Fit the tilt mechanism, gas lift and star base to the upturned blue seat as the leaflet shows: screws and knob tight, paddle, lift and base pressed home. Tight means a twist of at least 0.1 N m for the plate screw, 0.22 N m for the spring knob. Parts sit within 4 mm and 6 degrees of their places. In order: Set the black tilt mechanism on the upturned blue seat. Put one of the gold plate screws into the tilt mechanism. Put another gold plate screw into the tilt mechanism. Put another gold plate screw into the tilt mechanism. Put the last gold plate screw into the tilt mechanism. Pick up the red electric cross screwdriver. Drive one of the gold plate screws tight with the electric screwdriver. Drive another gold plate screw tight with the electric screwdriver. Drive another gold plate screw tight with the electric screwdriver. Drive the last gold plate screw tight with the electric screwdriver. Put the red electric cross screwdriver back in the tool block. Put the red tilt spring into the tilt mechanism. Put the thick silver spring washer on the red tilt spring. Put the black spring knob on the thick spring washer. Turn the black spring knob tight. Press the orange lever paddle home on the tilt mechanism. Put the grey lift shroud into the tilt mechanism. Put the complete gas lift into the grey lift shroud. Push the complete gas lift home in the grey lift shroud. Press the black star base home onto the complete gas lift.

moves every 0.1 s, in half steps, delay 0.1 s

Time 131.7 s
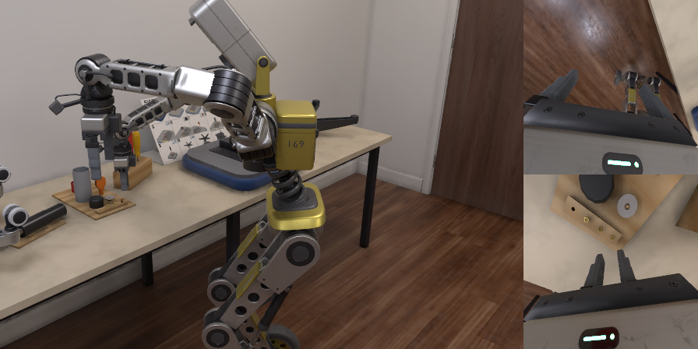C522 R374696694501600500483501598024e431615728 L410610532500600500498500600110e480562515

R440504459502478501500
R464502474500486500500
R484500491
R494500498
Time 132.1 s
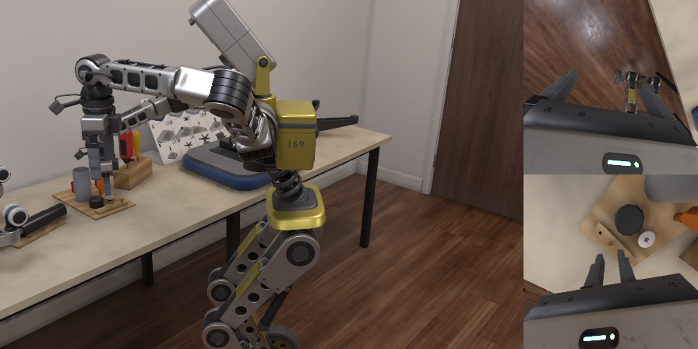C522 R365696687501600500471500596024e425617717 L410610532500600500498500600110e480562515

hold
hold
R499516502
R499532502500498500500
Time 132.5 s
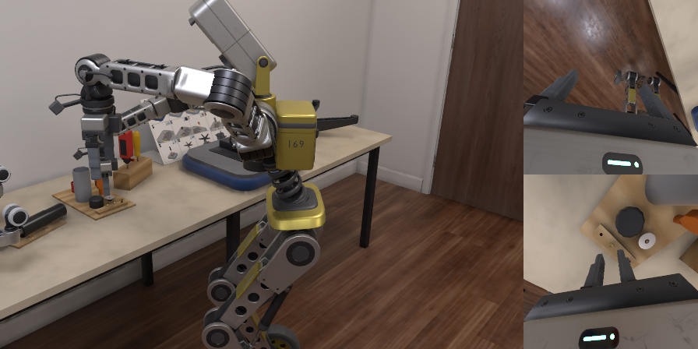C522 R364697687501600500472500596024e425618717 L410610532500600500498500600110e480562515

R499544502
R497546500
R500540500
R500526500
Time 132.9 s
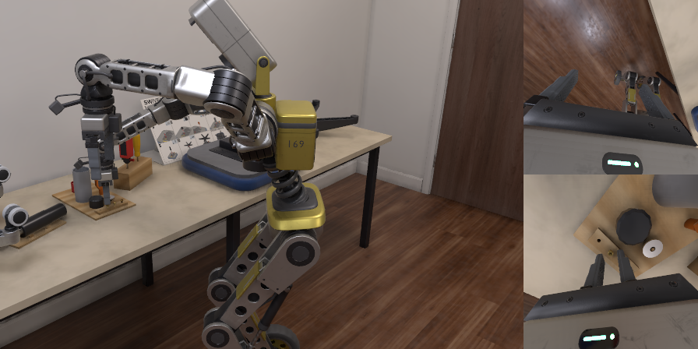C522 R364707687501600500471501596024e425623713 L410610532500600500498500600110e480562515

R500514500
R500510500
hold
hold
